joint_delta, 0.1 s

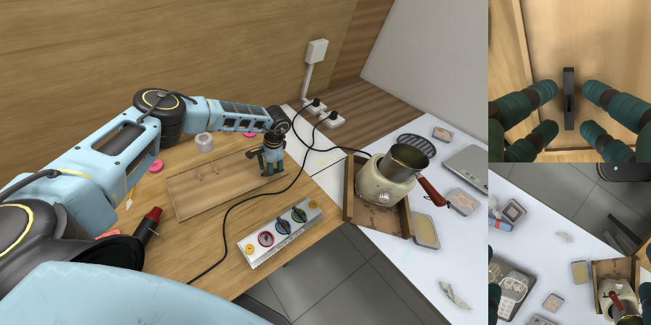R joints 36 136 -10 110 138 -104 -83, 271 -412 470, 0 0 -100, 0 100 0, 112, tips 19 -66 131, 19 66 131, -19 66 131, -19 -66 131. L joints 81 23 -106 65 -90 68 92, 554 143 39, 0 0 -100, 66 75 0, 17, tips 19 17 131, 19 -17 131, -19 -17 131, -19 16 131. Torso joints 684. Base. Head 26 51. Camera 121 32 627, 56 27 -78, 44 -90 0

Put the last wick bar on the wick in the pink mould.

L498497500495500500502501t500500500i500499500m500499500r500500500 B500500500
